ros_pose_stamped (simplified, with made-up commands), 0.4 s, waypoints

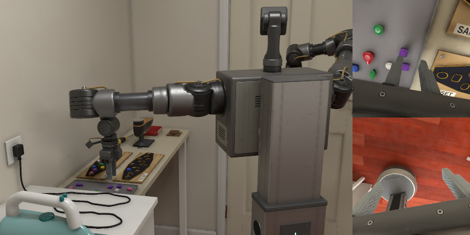R 513 -319 223, 0 0 -100, 0 -100 0, 110. L 324 559 56, 0 0 -100, 91 -42 0, 30. Base. Camera -1220 581 679, 95 -18 -24, -19 -98 -2
right_pose: {position: {x: 0.5131, y: -0.3192, z: 0.2231}, orientation: {x: -1.000, y: 0.000, z: 0.000, w: 0.001}}
right_gripper: {position: 0.1100}
left_pose: {position: {x: 0.3240, y: 0.5594, z: 0.0562}, orientation: {x: 0.842, y: 0.540, z: 0.001, w: 0.001}}
left_gripper: {position: 0.0300}
base: {forward: 0.0000, left: 0.0000, turn_left: 0.000}

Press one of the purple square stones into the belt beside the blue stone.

right_pose: {position: {x: 0.5134, y: -0.3196, z: 0.2227}, orientation: {x: -1.000, y: 0.000, z: 0.000, w: 0.000}}
left_pose: {position: {x: 0.3104, y: 0.5678, z: 0.0338}, orientation: {x: 0.855, y: 0.519, z: 0.001, w: 0.002}}
